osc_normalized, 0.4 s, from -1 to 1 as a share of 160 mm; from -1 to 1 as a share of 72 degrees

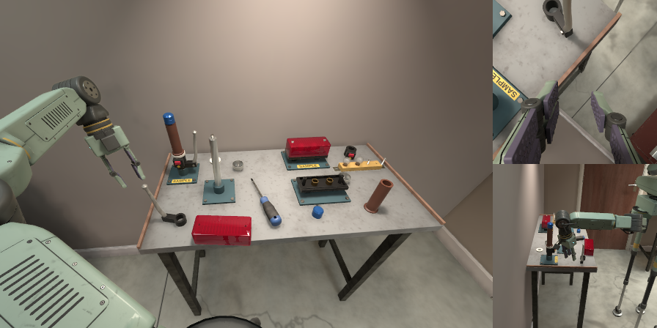R 742 193 929, -28 -20 -94, -51 86 -3, 38. Base. Camera 238 -23 1344, 74 -20 -65, -27 -96 0

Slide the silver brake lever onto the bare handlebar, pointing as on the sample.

[-0.057, -0.205, -0.007, -0.053, 0.070, -0.206, 0.36, 0.000, 0.000, 0.000]
